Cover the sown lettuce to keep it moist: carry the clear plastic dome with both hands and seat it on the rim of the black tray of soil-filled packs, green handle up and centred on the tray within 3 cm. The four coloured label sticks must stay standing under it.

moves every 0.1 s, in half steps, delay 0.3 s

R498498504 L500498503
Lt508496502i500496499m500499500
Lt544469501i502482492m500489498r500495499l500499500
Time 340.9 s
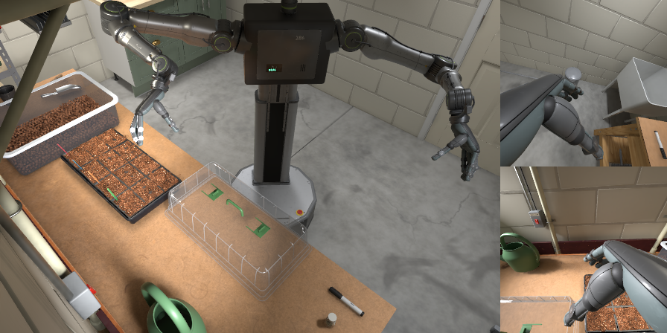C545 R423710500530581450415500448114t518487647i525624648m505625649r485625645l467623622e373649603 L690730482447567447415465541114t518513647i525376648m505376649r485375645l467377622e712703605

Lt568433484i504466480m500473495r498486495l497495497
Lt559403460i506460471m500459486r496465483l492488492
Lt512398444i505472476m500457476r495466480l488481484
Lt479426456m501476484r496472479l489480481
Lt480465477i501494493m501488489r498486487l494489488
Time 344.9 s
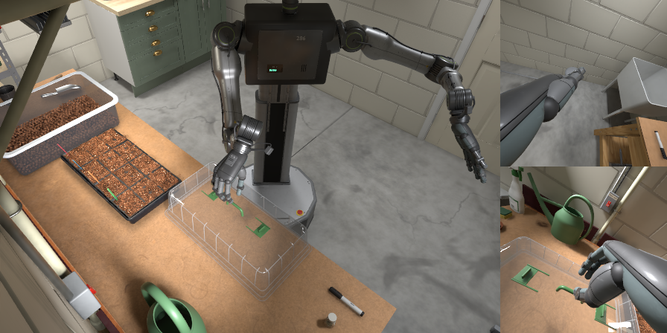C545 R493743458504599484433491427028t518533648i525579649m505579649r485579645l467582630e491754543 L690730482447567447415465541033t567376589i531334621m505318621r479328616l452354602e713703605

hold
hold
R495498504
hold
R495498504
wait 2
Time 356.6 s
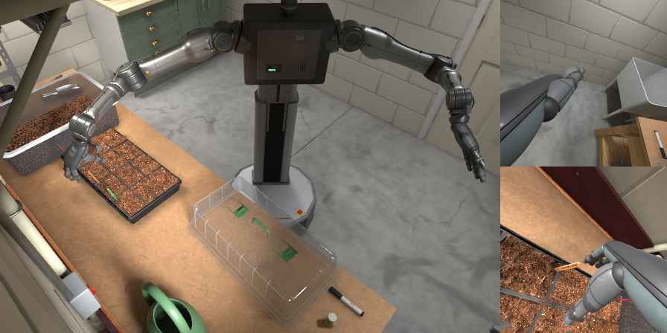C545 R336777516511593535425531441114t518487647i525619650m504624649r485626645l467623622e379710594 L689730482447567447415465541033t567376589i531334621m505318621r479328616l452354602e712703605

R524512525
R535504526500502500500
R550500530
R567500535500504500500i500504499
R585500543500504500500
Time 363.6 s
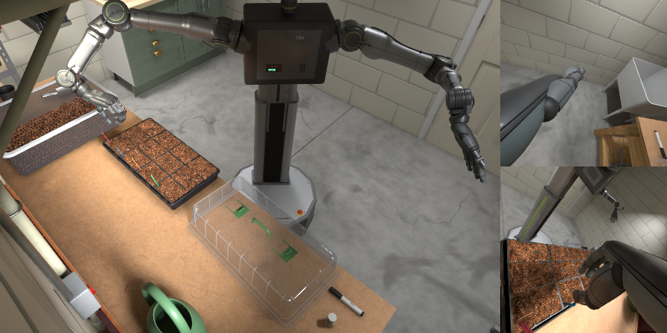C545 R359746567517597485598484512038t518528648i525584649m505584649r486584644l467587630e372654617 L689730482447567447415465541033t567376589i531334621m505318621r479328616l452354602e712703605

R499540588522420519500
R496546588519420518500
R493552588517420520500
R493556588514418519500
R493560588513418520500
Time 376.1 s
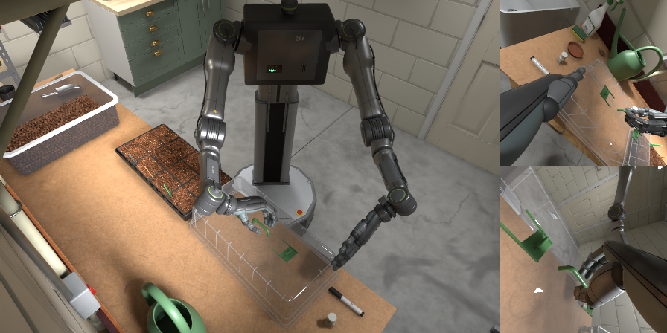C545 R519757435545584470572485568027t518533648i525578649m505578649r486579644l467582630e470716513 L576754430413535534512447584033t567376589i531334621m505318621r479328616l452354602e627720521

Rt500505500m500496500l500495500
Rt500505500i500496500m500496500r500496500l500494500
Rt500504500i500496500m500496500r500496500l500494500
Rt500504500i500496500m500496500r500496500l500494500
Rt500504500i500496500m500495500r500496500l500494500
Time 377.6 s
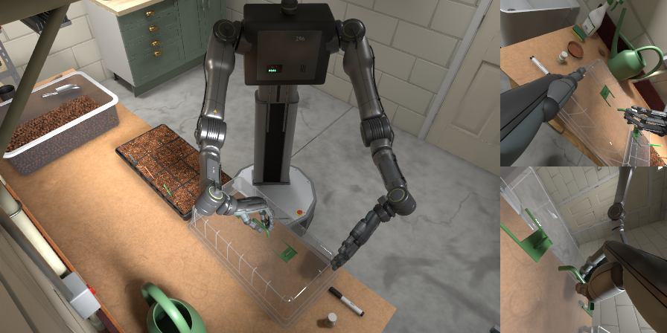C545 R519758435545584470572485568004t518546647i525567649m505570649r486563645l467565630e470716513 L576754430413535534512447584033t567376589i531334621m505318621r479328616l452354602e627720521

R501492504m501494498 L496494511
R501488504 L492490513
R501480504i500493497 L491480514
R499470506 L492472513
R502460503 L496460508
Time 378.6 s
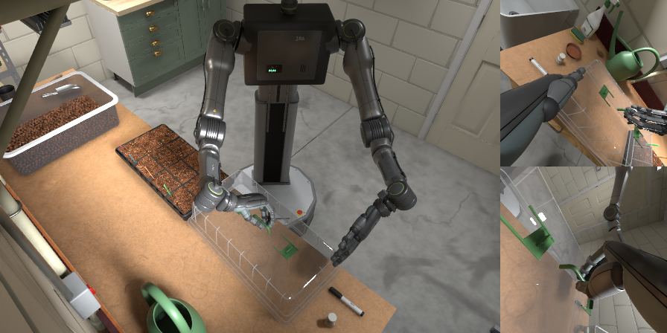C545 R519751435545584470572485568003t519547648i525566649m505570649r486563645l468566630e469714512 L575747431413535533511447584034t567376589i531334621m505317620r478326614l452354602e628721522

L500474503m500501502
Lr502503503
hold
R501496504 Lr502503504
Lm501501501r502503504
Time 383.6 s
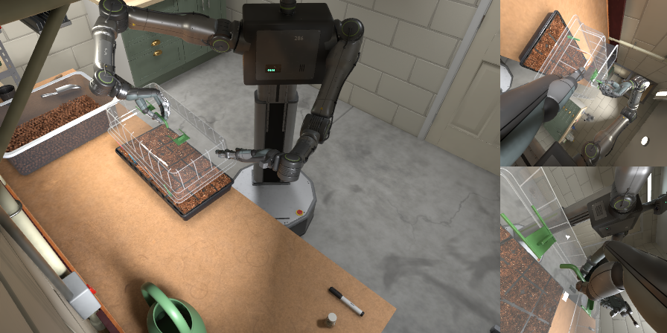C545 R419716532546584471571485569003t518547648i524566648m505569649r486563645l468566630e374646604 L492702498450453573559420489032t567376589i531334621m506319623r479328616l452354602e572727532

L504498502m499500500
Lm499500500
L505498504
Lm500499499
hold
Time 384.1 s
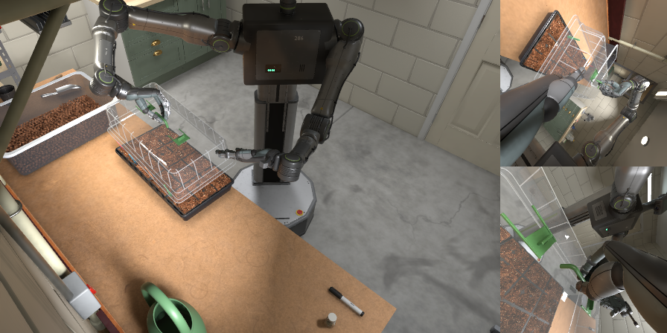C545 R420716532546584471571485569003t518547648i524566648m505569649r486563645l468566630e374646604 L492702498450453573559420489033t567376589i531334621m505319622r479328616l452354602e572727532

hold
L504498502
R502498509 L504504499502502503500
R502500509498500501500 L508510497505502506500
R502506509 L513522490510504513500
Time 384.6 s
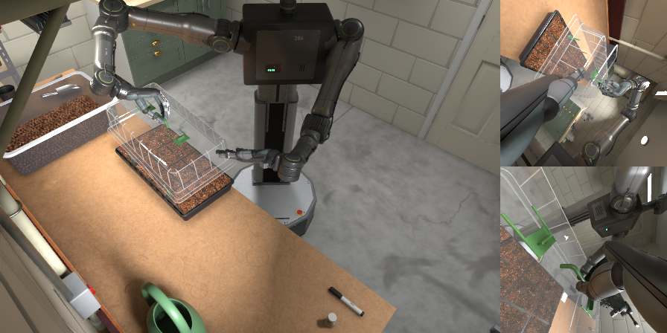C545 R420716532546584471571485569003t518547648i524566648m505569649r486563645l468566630e374646604 L493702498450453573559420489033t567376589i531334621m505318622r479328616l452354602e572727532

R500514507497498502500 L516534488512504516500
R502534509492498503500 L519554488512506516500
R500556510491496504500 L515574494510504513500
R501574512 L514586499
R503580510 L514590505
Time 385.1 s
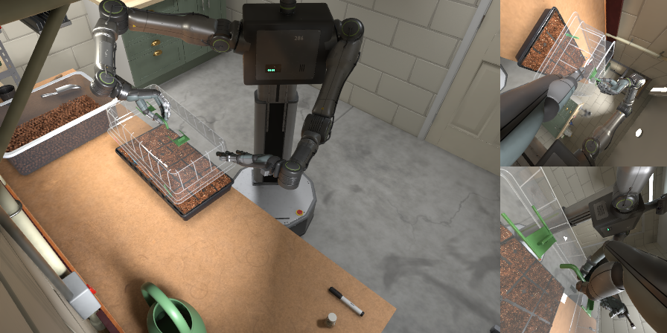C545 R419719532545584470570487570003t518547648i524566648m505569649r486563645l468566630e373650605 L495707495456445571565426483033t567376589i531334621m505318622r479328616l452354602e573726531

R504576509 L512580509
R506566508 L512568509
R508552507 L512552509
R508538507 L512538509
R505522506 L509524508
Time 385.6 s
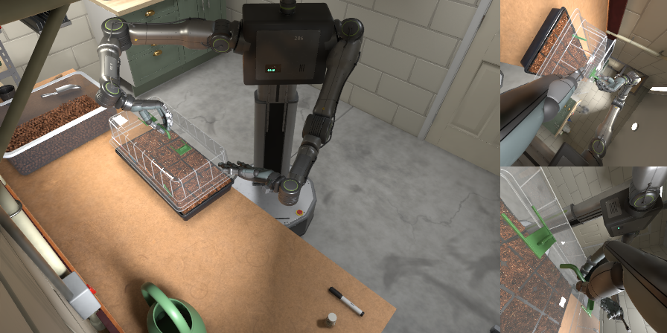C545 R419734533545583468570490571003t518547648i524566648m505569649r486563645l468566630e370672609 L496723495458442570567429480033t567376589i531334621m505318622r479328616l452354602e574726530

hold
hold
hold
hold
hold
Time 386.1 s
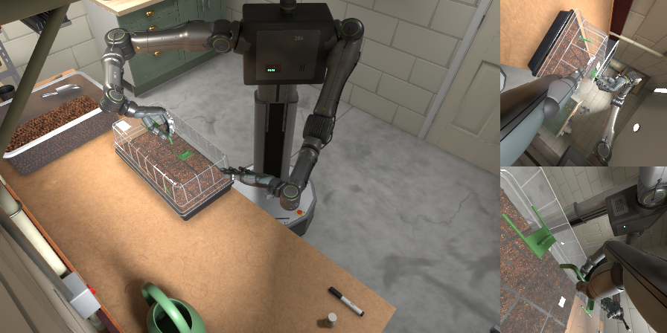C545 R420739533545583468570490571003t518547648i524566648m505569649r486563645l468566630e371679609 L498729496458442570567428480033t567376589i531334621m505318622r479328616l452354602e574726530

hold
R504496505 L502496506
hold
hold
hold
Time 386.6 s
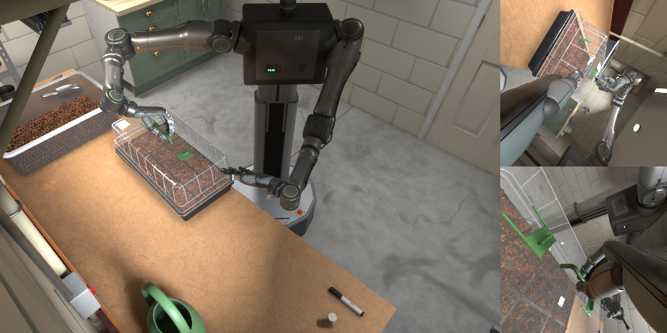C545 R420740533545583468570490571003t518547648i524566648m505569649r486563645l468566630e371679609 L498729496458442570567428481033t567376589i531334621m505318622r479328616l452354602e574726530

hold
hold
R504496502498500501500 L502496513501500502500
R506498501497500502500 L500498520
R507502500495498504500 L501502522
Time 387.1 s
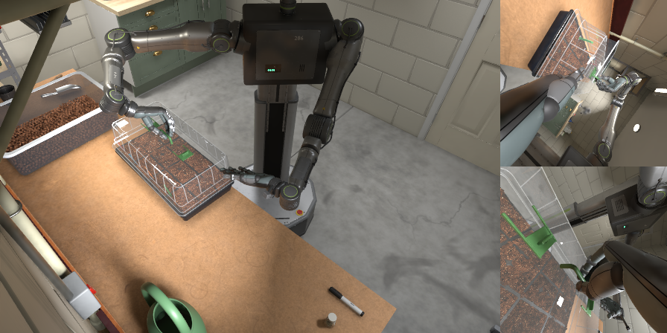C545 R420740534545583468570490571003t518547648i524566648m505569649r486563645l468566630e371679610 L497729496458442570567428481033t567376589i531334621m505318622r479328616l452354602e574726530

R506506501 L503508518
R504510502 L504512512
R504514502t499511496i500494498m500493496 L503516508
R502516503 L502516506
R502516503 L502516506
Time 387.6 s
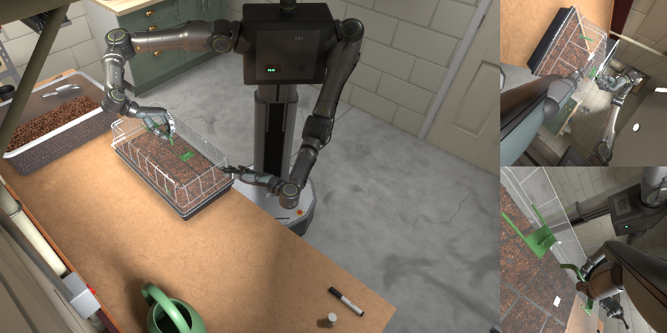C545 R421741533544583466569493572003t518547648i524566648m505569649r486563645l468566630e371681609 L497730498458441570567429480033t567376589i531334621m505317621r479328616l452354602e574730533

R502514503 L502512506
R502512503 L502510506m501500500
R504508502
R504506502
hold
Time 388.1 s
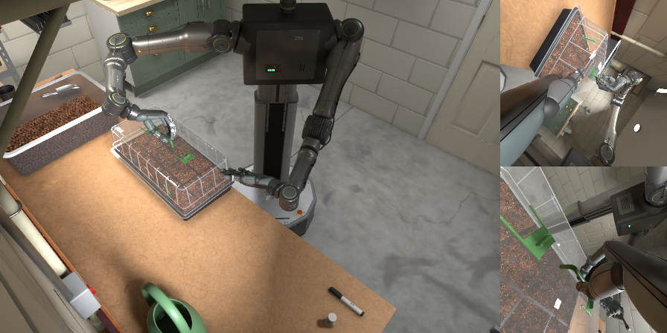C545 R421744533544583467569493572002t518547648i525565648m504569648r486563645l468566630e371685610 L497734498458442570567429480033t567376589i531334621m505318622r479328616l452354602e574728532

Rt499512496i500497499m501494498 Lm500499498
Lm499499498
hold
Lm499500500
hold
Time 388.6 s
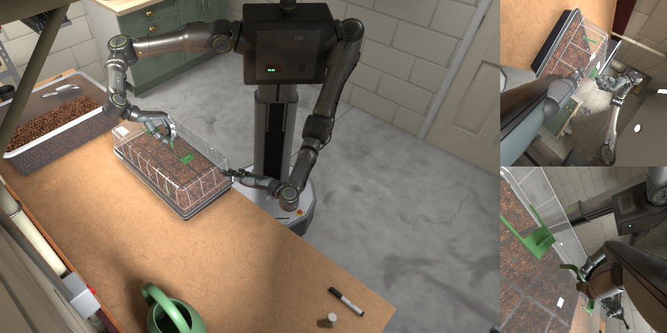C545 R421745533544583466569493572001t518547647i525564648m505568647r486563645l468566630e371687610 L497734498458442570567428481033t567376589i531334621m506318622r479328616l452354602e574728532

hold
R504496502 L505496504
R504492502 L507496502m499500501
R504490502500502500500 L508496501
R504490502 Lm499499500
R502492503
R502498503
R501502504 Lm500498498
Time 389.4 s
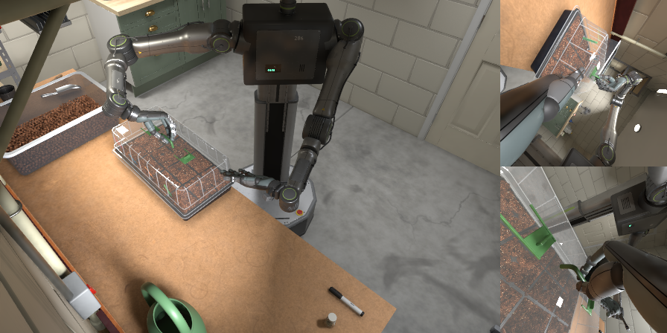C545 R421745533544583466569492572002t518547647i525564648m505569648r486563645l468566630e371686610 L498734497458442570567429480033t567376589i531334621m505317622r479328616l452354602e574727531

R501504504
hold
R502500503
hold
hold
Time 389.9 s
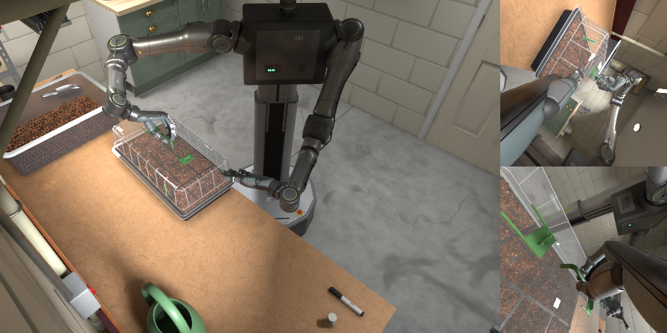C545 R421745533544583466570492571002t518547647i525565648m505569648r486563645l468566630e371687610 L498734497459441570567429480034t567376589i531334621m505316621r479328616l452354602e574727531

Lm501500500
Lm500501501
Rt500509497m500495498 L504496505m500500499
Rt500503499i500499499m500498499 L507496502m500501500
Rt500499500i500501500m500501500 L511494502m501499497
Rr500501500l500501500 L522492499m500496495
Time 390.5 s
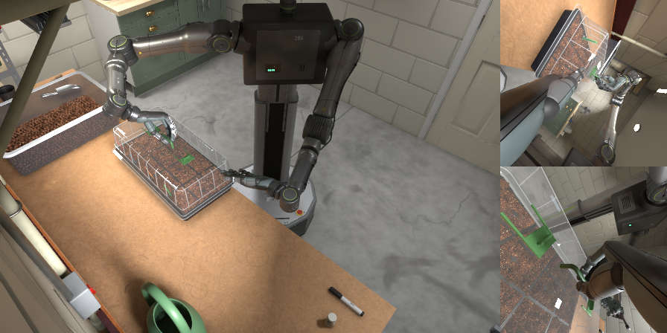C545 R421745533544583466570492571002t518547647i525565648m505569648r486563645l468566630e371687610 L498734497458441570567429480033t567376589i531334621m505318623r479328616l452354602e574727531

Rt500499500i500501500m500501500r500502500l500502500 L534488499m500496494
R502494503i500501500m500501500l500502500 L553486500
R502492503t500497500i500503500m500503500r500504500l500504500 L567482502m500498497
R501480504t499491499i500508500m500507500r500509500l500508500 L579482505m500496495
R499470506t500487500i500513501m500511501r500509499l498514500 L583482507m500496495
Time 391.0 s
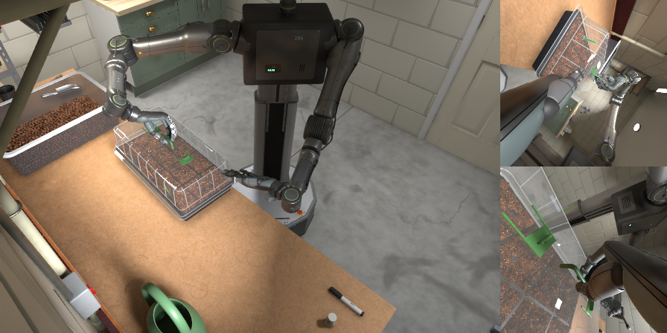C545 R421745533544583466570492571006t518545648i525566648m505570648r486564645l468567630e371687610 L501734496458441570567429480032t567376589i531334621m505319624r479328616l452354602e577729531

R498458507t500487500i500513501m500512501r500510500l500511500 L573484507
R496454508t500488501i500512501m500512501r500511500l501511500 L556486508500500503500m500498497
R498462507t500492500i500508500m500508500r500512501l501510500 L535490506
Rt500495500m500504500r500510500 Lm500497496
Rm501500500 L508496504501500502500
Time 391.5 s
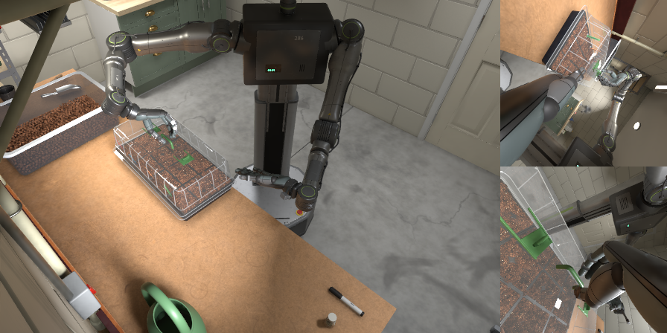C545 R421741533544583466570492571033t518531648i525581649m505583649r486576644l467581630e371679610 L515731497458442570567428481032t567376589i531334621m505319624r479328616l452354602e585738535

Rm500498500
hold
hold
hold
L502498503
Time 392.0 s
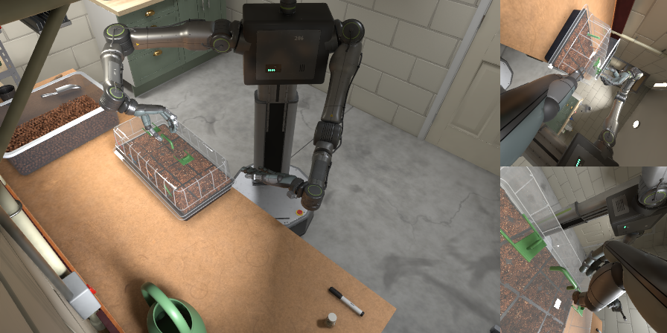C545 R420738533544583466570492571045t518525648i525587649m505587649r485588644l467590630e370675610 L518730497458441569568429480032t567376589i531334621m505319624r479328616l452354602e586739536

R501494504 L502494503
R501482504e500494497 L502482503e499478496
R502462503e500476497 L502464503e499462496
R502442503e500454497 L502444503e499448496
R504436505e500448497 L502438503e499442496
R502438506e500452497 L502438503e499442496
R502442503e500456497 L502442503e499442496
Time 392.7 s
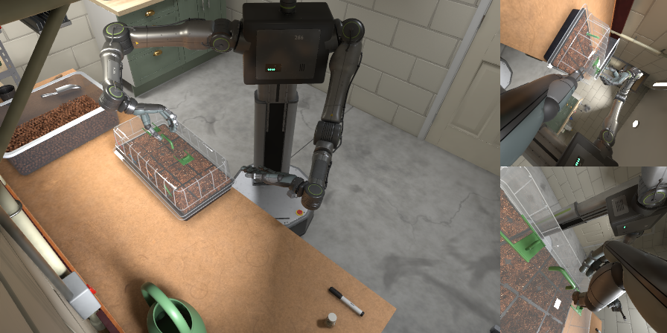C545 R420735533544583466570492571045t518524648i525587649m505587649r485588644l467590630e370670609 L518727497459441569568429480032t567376589i531334621m505319624r479328616l452354602e586736536

R502446503e500462497 L502446503e499442496
R502446503e499464498 L502448503e499442496
R502448503e500466500 L502448503e499442496
R502456503e500478500 L502456503e499442496
Re500496500 Le499452496
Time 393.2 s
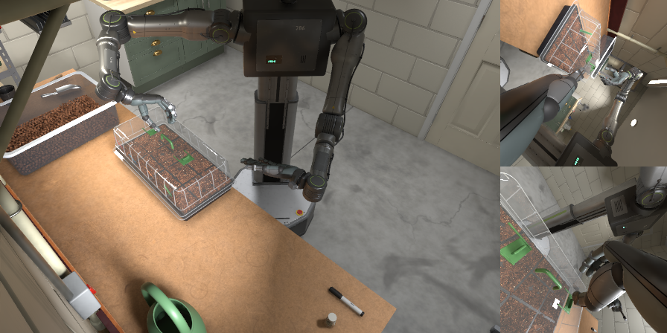C545 R420723533544583466570492571045t518524648i525587649m505587649r485588644l467590630e370658609 L518716497459441569568429480032t567376589i531334621m505319624r479328616l452354602e586726536

Le499468496
R501494504
L502496503
hold
hold
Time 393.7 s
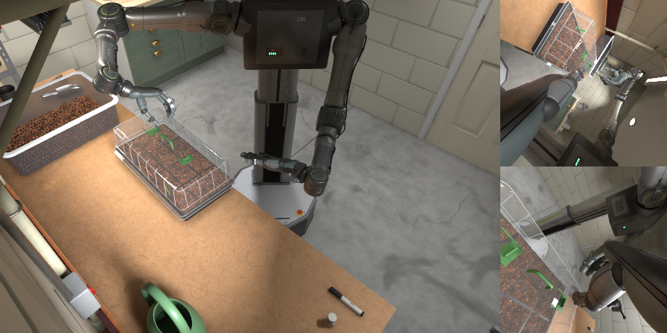C545 R420717533544583466570492571045t518524648i525587649m505587649r485588644l467590630e370654610 L518710497459441569568429480032t567376589i531334621m505319624r479328616l452354602e586719536

Rt501500500i500501500
Rt521509500i501514501m500508502r500501501
Rt551533490i503544494m500533504r499514502l498506499
Rt560558471i505569477m500559497r497541499l493521496
Rt539573452i505563468m501573480r495570480l489536488
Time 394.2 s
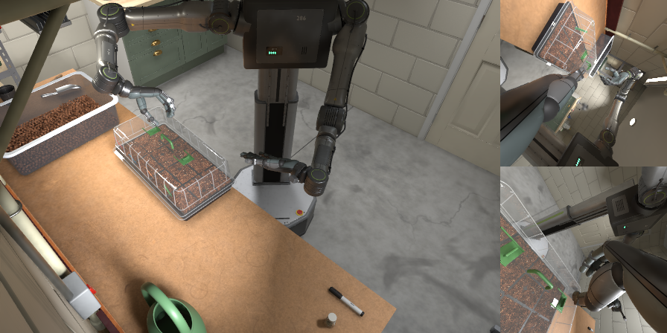C545 R420717533544583466570492571045t519525648i525588649m505587649r485588644l467590630e370654610 L518709497459441569568429480032t567376589i531334621m505319624r479328616l452354602e586719536

Rt500570448i503535477m501554476r495560476l488544477
Rt484544467i501512489l492533477
Rt485521483i501506493m500512489r499512490
Rt492505498m500509491r499509492l499507492
R503496500500504500500t497502500r499507493 L507498502499498498500
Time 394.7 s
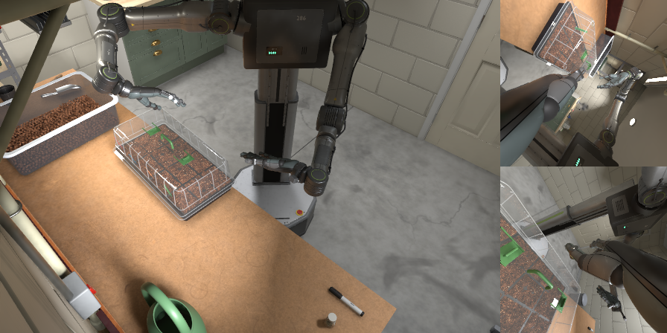C545 R420717533544583466570492571038t579612595i531666621m505670633r480661627l455634614e370654610 L518709497459441569568429480032t567376589i531334621m505319624r479328616l452354602e586719536

R501492492499512496500m500504496 L520500497498494497500
R500484480499524488500t499500501m500502498 L544504489492490493500
R499476466499540478500t499500500m500501499 L576508478489482488500
R498468451500554470500t501500500 L606512468484476482500
R497466440499564466500t500500499 L634516462480468477500
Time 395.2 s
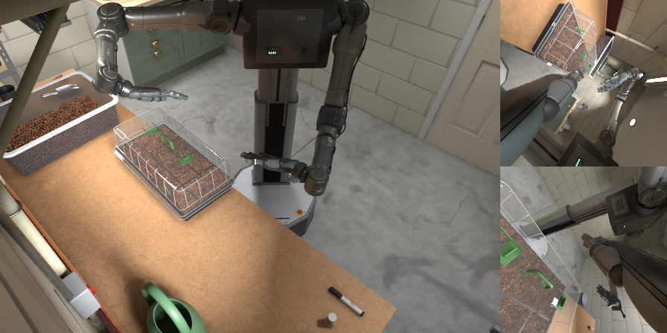C545 R420717532543583465572492569034t567624588i532670615m505682622r479672616l453646602e370653610 L519710496457442569567428482032t567376589i531334621m505319624r479328616l452354602e588720537

R494462429499570463500 L651516458478462474500
R495462424498572461500t499500500 L660516459478460471500
R494462419498574461500 L664514461477458470500
R495464416500574460500 L663514464477458470500
R494466412500576460500 L665514466477456470500
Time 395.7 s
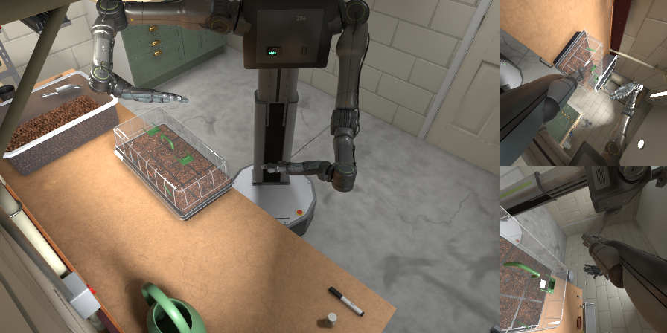C545 R419711521543574449589474538035t566624588i532670615m505682621r479672616l453646602e371646613 L540713489437457565558419503032t567376589i531334621m505319624r479328616l452354602e609726539

R494470409500576460500 L666512470477456470500
R494472406501576462500 L664510471477456470500
R496476402502576463500 L665510473477456470500
R499478403502570466500 L655508476478458471500
R502484423502556473500 L624506482484466475500
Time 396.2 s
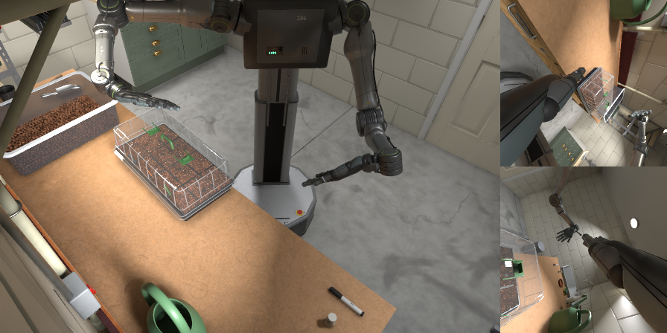C545 R417704502531565431586450492035t566623588i532670615m505682621r479672616l453646602e370649615 L571718480414483547535411531032t567376589i531334621m505319624r479328616l452354602e638728547

R503486445500540480500 L587504489490476483500
R502490463499528486500 L558502494492484489500
R501492472500522490500 L545502496494488492500
R504492475498520491500 L542500496494488492500
R505490476498520491500 L543500497494488492500
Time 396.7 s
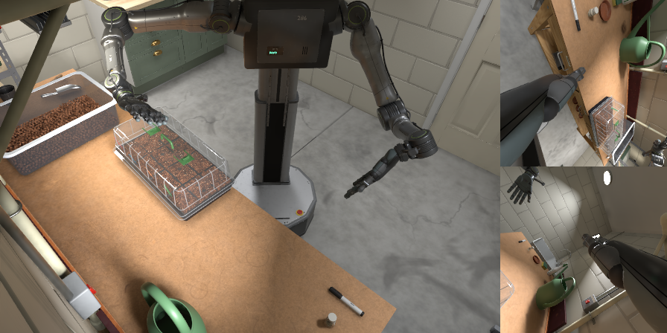C545 R416701485514563424565436459035t566623588i532670615m505682621r479672616l453646602e371664615 L596720475404504526509412547032t567376589i531334621m505319624r479328616l452354602e657726555

R505488476498520491500 L543502497494488492500
R505490476501520492500 L548502497494488492500
R503492470503524490500 L556502495493486490500
R502492463505530486500 L565502493490482487500
R503490458505534484500 L574502492489480486500
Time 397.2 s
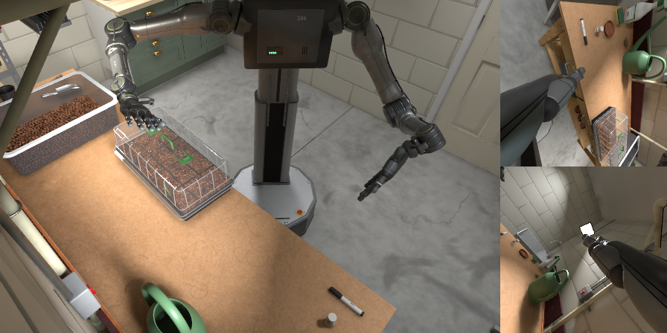C545 R416701479507562422554432451035t566623588i532670615m505682621r479672616l453646602e372673612 L604721473402510518500414551032t567376589i531334621m505319624r479328616l452354602e663725559

R505488454505536484500 L578502491488478484500
R505486441509542478500 L588504491487476482500
R507486427512550473500 L597504489486472481500
R511488414519556468500 L593504490487474482500
R516490408523558468500 L580504493489478486500
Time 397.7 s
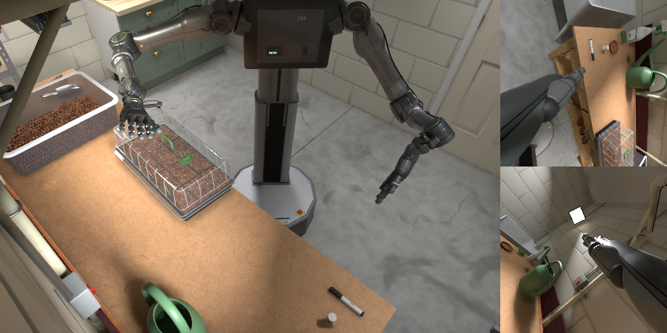C545 R415700470498565424536430439035t566623588i532670615m505682621r479672616l453646602e377687605 L616722471402520505486418556032t567376589i531334621m505319624r479328616l452354602e672722565

R519492406527558467500 L556502495492484489500
R523496405532558466500 L534502499
R529502405535558463500
R541510409537560462500
R553522415538562464500
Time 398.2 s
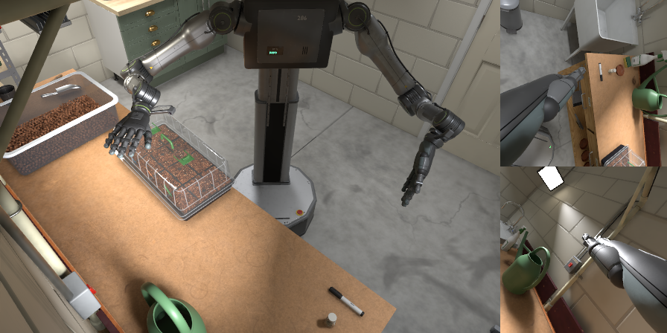C545 R416699453487577438495437423035t566623588i532670615m505682621r479672616l453646602e393707577 L632724468405530489469425559032t567376589i531334621m505319624r479328616l452354602e681719571

R567538422537566467500
R581558434534568469500
R596580448531572474500
R607600462526574478500
R614616479522572483500 L500496503
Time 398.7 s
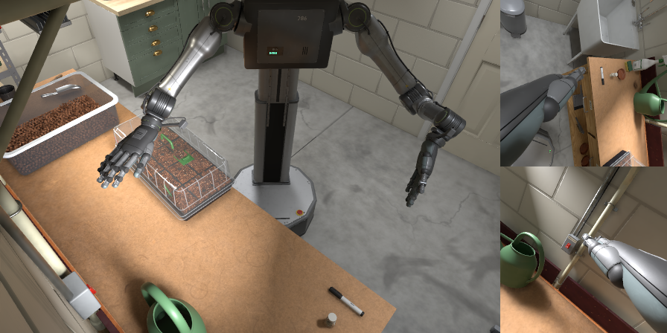C545 R425704437489593464449464422035t566623588i532670615m505682621r479672616l453646602e424713541 L633724468406531487468426559032t567376589i531334621m505319624r479328616l452354602e681719572

R615626493516570488500
R614634509512566493500
R611638521509562496500
R609640531505556496500
R605640539502552499500
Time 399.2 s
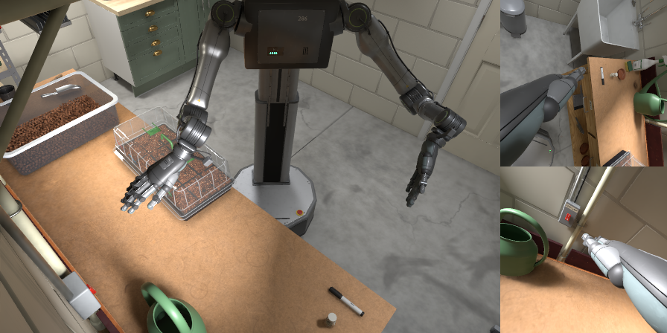C545 R446725431492599485414485452035t566623588i532670615m505682621r479672616l453646602e460717528 L633724468406531487468426559032t567376589i531334621m505319624r479328616l452354602e681719572

R602640548500550500500
R599638555498548501500
R597638562496544501500
R595636566494542502500
R593636573491540502500
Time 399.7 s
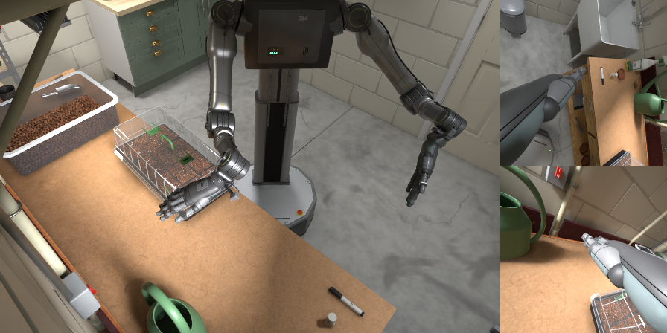C545 R467752438489599491402488487035t566623588i532670615m505682621r479672616l453646602e483722530 L634724468406531487468426559032t567376589i531334621m505319624r479328616l452354602e681719572

R591630577490538503500
R587626579490536503500
R581614577490532503500
R567596569491528502500
R551572554493520500500
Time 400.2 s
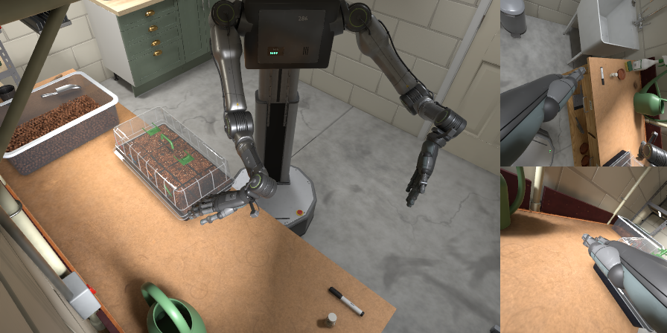C545 R485779451485598490402487516035t566623588i532670615m505682621r479672616l453646602e499725536 L634724468406531487468426559032t567376589i531334621m505319624r479328616l452354602e681719572

R528542534
hold
R502504509
hold
hold
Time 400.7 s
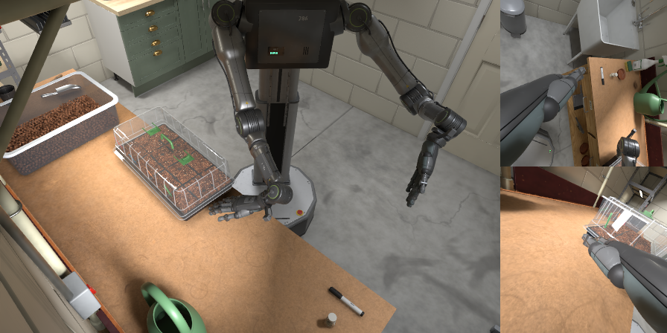C545 R497795461481597487406486532035t566623588i532670615m505682621r479672616l453646602e506726539 L634724468406531487468426559032t567376589i531334621m505319624r479328616l452354602e681719572

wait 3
R494498502 L496498501
L493498500
hold
hold
L497498502
hold
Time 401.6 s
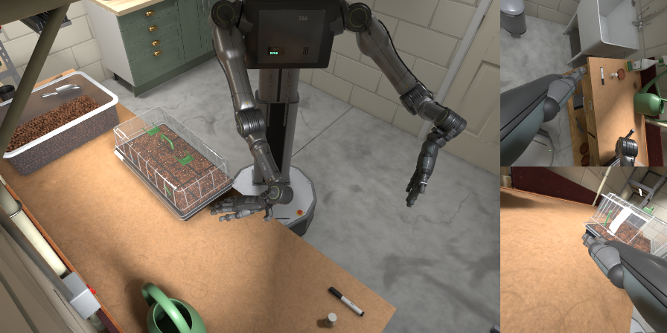C545 R497796461482598487406487532035t566623588i532670615m505682621r479672616l453646602e506726539 L633724468406531487468426559032t567376589i531334621m505319624r479328616l452354602e681719572

hold
R493510508
R491522514
R484534522
R480534527
R474526529
R473514530
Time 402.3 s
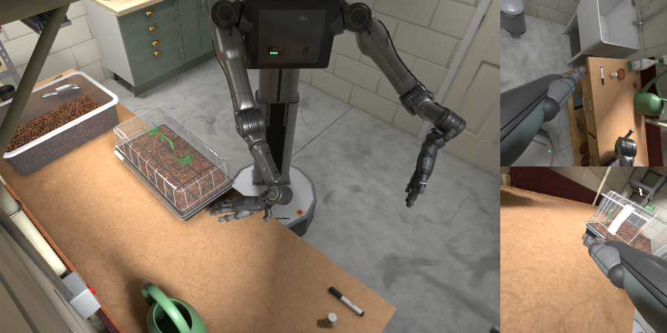C545 R496798463482598488406487532035t566623588i532670615m505682621r479672616l453646602e506727540 L633724468406531487468426559032t567376589i531334621m505319624r479328616l452354602e681719572

R471504532
R471500532
R465498534
R461498537
R445500549500502500500
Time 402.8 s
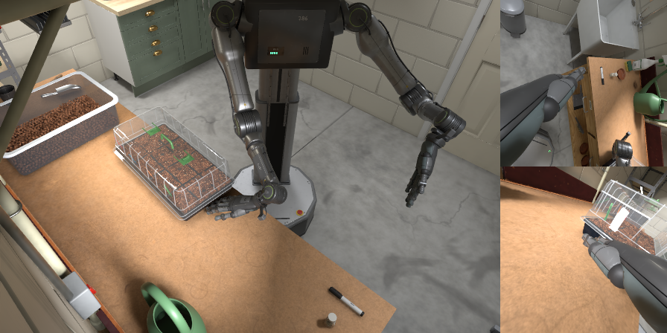C545 R491802468482598487406487532035t566623588i532670615m505682621r479672616l453646602e503733547 L633724468406531487468426559032t567376589i531334621m505319624r479328616l452354602e681719572

R433500561r498503496
R422500569r497504496
R418500574m499501500r497504495
R417500575m499501500r497504495
R420500573r497504495
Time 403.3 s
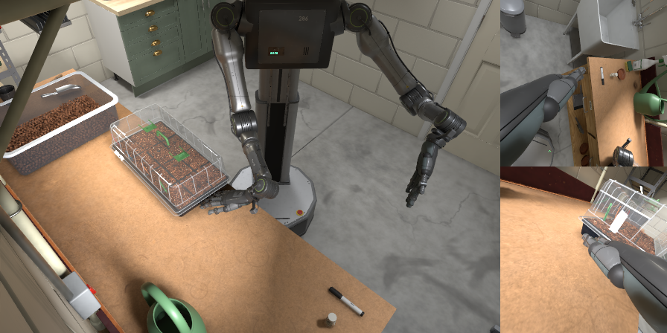C545 R482802476482598487406487532035t566623588i532670615m506682622r481670618l453646602e498742558 L633724467406531487468426559032t567376589i531334621m505319624r479328616l452354602e680719572

R427498565r496504495
R437498555m500502497r496504495
R453498541r497505494
R470498523
R494494489m500502497r498505494
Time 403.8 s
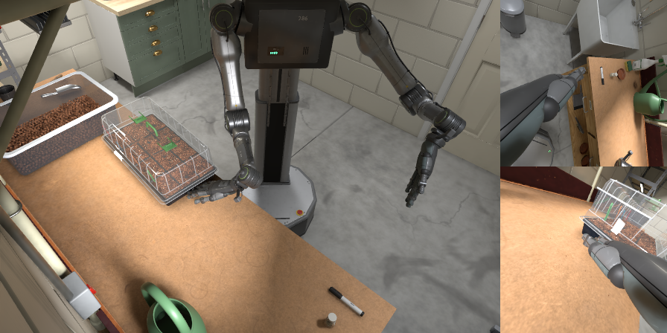C545 R468802489482598487406487532035t566623588i532670615m505683621r479671617l453646602e491751573 L633724468406531487468426559032t567376589i531334621m505319624r479328616l452354602e680719572

R515484456m500502498
R517456430r499504495
R508424421500496500500m500502497r501499501
R494386429500480503500m500502497r502497504
R485362446502460506500m500500499
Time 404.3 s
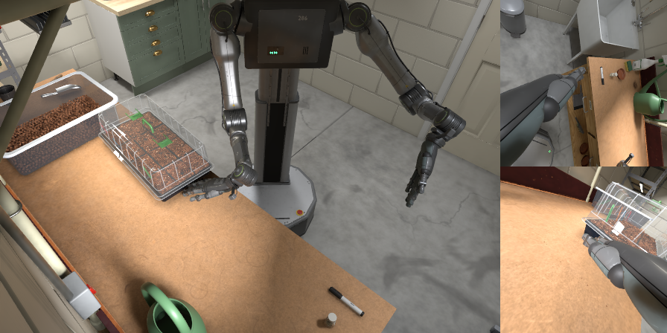C545 R466800486482598487406487532035t566623588i532670615m505683621r477676611l453646602e489750570 L633724468406531487468426559032t567376589i531334621m505319624r479328616l452354602e680719571

R474348469500442510500m500499501
R463344488500430513500r501499501
R453352511496424515500
R445364529494422519500
R437386555491422522500
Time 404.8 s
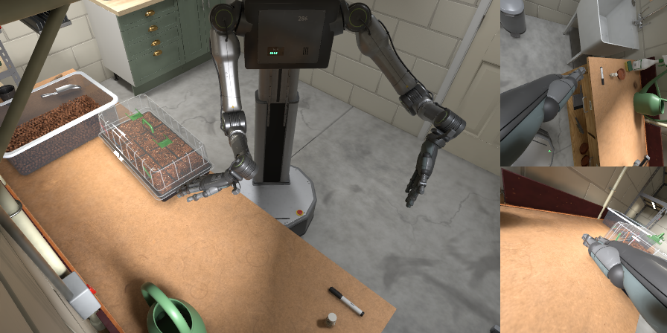C545 R464775475482597483402484507035t566623588i532670615m505683621r479673616l453646602e488748566 L633724468406531487468426559032t567376589i531334621m505319624r479328616l452354602e681719572

R436404578486422525500
R443428603483426528500
R453446621480430530500
R464466632480436530500
R477480635480442530500
